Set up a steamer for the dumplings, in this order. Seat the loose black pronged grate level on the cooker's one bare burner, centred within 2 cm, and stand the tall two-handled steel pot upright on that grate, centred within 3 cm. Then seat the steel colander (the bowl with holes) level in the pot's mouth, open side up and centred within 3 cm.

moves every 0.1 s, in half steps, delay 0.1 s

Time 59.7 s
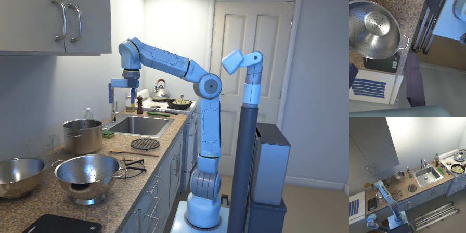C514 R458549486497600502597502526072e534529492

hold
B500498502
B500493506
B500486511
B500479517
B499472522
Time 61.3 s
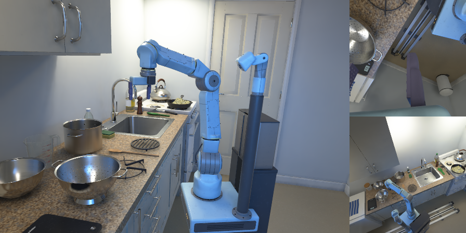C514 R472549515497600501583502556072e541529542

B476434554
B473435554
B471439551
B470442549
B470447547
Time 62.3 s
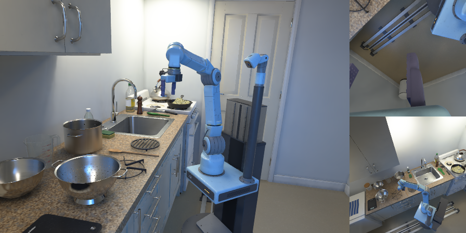C514 R499549550497600500558502582072e553529601

B481478523
B485484518
B490489513
B495494507
hold
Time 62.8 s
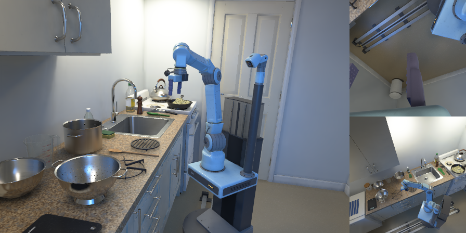C514 R506549557497600499552502586072e556529613

hold
hold
hold
hold
R500500500498544499500
R500500500498586499500
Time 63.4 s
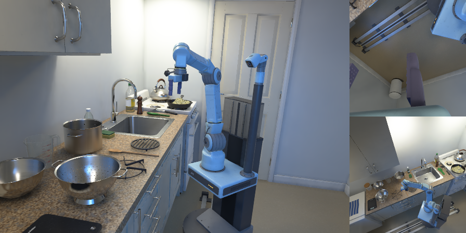C514 R506549557497600499552502586072e556529614

R500500500498602499500
R500500500498602499500
R500500500496600499500
R500500500498600499500
R500502500498598499500
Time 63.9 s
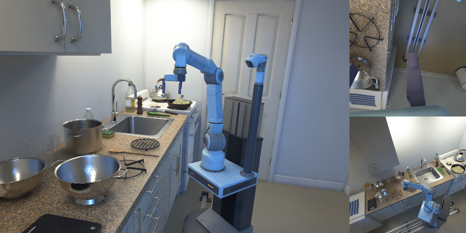C514 R506548557497600499599503512072e559529611

R501502498498596499500
R500500500496596499500
R500500500496598499500
R500500500498598499500e498500499
R500500500499598498500
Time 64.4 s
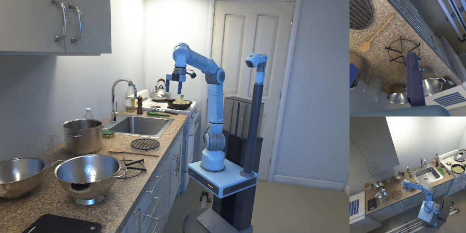C514 R506549557497600499569501428072e561529610

R500500500499598498500
R498500499498598499500
R491506494497576497497
R479518484493544494500
R464532472492526492491
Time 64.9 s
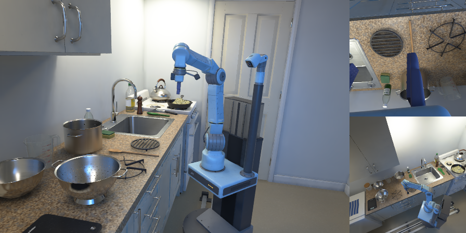C514 R505549556498600499489499401072e561529609

R451542460489524487500
R442548453485526486493
R438550452485526486500
R440550455485528486494e468520411
R438552452485528486500
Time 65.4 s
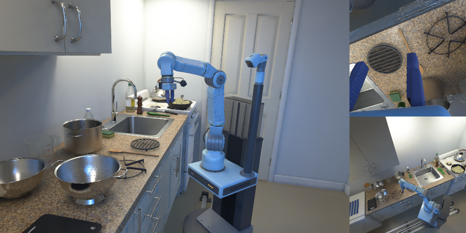C514 R492560546508599487463491407056e557530589

R438550452485528486493
R436550454485528486500
R436550452485528486493
R437550450485530486500
R438550452483528485494
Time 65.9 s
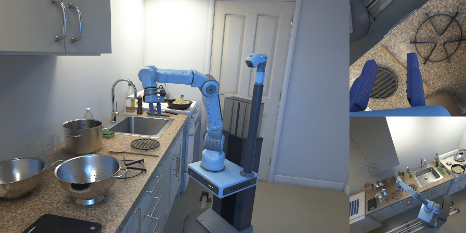C514 R475574533516594471438487422037e544539569

R440552453483528485500
R444554456486528484494e449546451
R448560457486528484500e453548452
R451564460485528486500e461546460
R458566466485530486500e468544464
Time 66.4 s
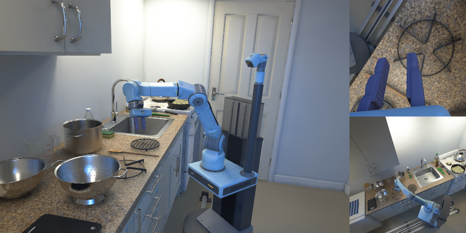C514 R459589520519587454418489444025e529551556

R463572469485530486500e473544464
R466578472483528485500e476544465
R471578478485528486500
R476576481487526486500
R482566483489522489500
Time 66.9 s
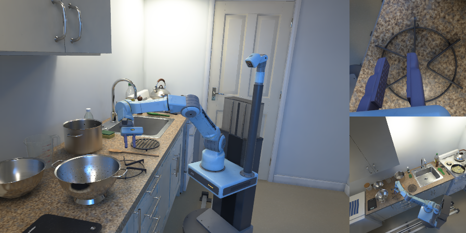C514 R448609512516577438405495470025e521563546

R487548488491516494500
R493528494495510496500
hold
hold
R500498500
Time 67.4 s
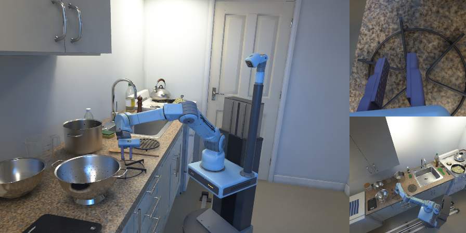C514 R445621510512571431401500483025e519569542

hold
R503510488
R512526472
R515542469500500500497
R509550484e502528476
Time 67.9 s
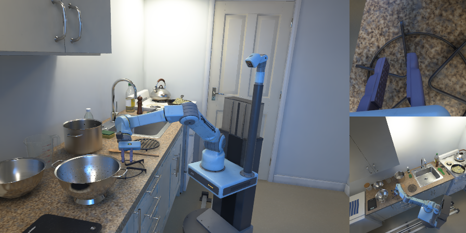C514 R446624506512571431402500483025e520571540

R502550499500500500496e496526482
R506544502e497518487
R506528502
R504514501
hold
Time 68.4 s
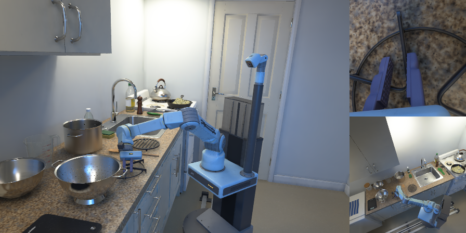C514 R448635505512571431402500483020e520576536

hold
hold
R500498500500500500480
hold
R500500500
hold
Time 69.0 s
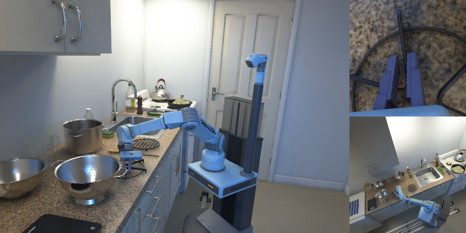C514 R448635505512571431402500483005e520576536

hold
hold
R500488500
R500466500
R500436500
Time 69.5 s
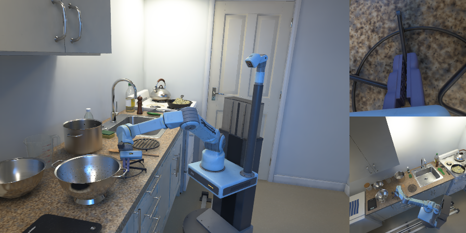C514 R448633505512571431402500483003e520576536

R500412500
R509400506e518458524
R522400516
R544412530
R562432548
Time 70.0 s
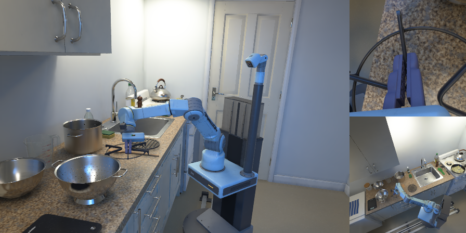C514 R451609507512571431401500483003e525565542

R578448556
R583458560e577434546
R581464559e576442550
R579466559e571444559
R567470549
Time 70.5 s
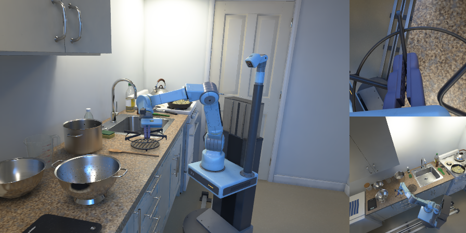C514 R472597523512571430401500483003e545546554

R550478536
R528490520
R512496508
hold
hold
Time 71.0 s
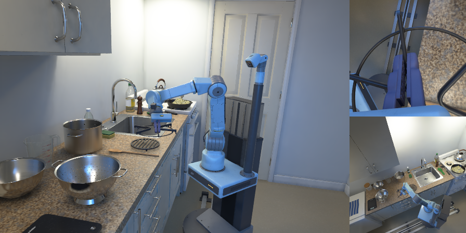C514 R482593529512571430401500483003e555538565

hold
B499499498
B497497493
R499498502 B494493485
B490489476
B485485468
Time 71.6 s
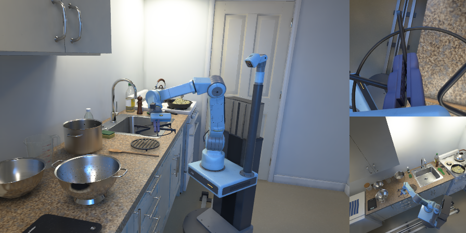C514 R480593533511571430401500485003e554539567

B482480461
B480475455
B477471448
B474467441
B474462436
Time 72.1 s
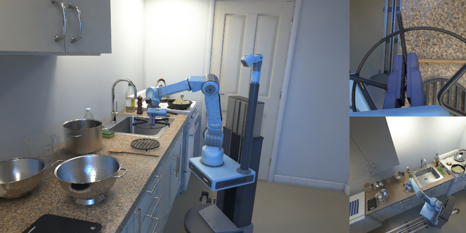C514 R471593565500571429400500501003e550539587

B474455431
B474451427
B474447424
B477443421
B480439419
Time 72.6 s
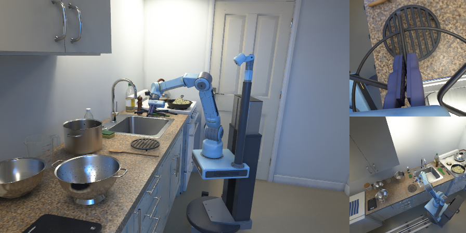C514 R464593626481571432404500527003e545538626

B483438419
B487437419
B491436419
B496437420
B500439422
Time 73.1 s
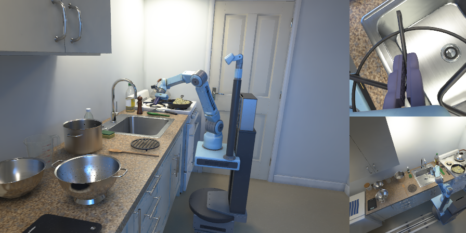C514 R466593701461571441417500555003e543538677

B503443426
B506447430
B508452434
B509456439
B510462445
